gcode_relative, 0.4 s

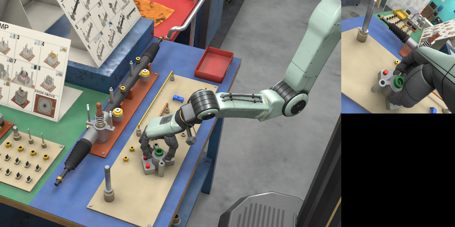R 518 313 966, 0 0 -100, 100 0 0, 41, tips 19 24 149, 31 84 150, 7 84 150, -14 51 68. Camera 276 1249 2034, 16 -72 -68, -96 -26 5

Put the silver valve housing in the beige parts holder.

G91 G1 X0.1 Y0.2 Z8.5 A0.0 B0.0 C0.0 S59.8
M100 (thumb) 0.5 -8.3 -0.1
M100 (index) 0.0 10.6 0.0
M100 (middle) 0.0 10.6 0.1
M100 (ring) 0.0 -1.8 7.2
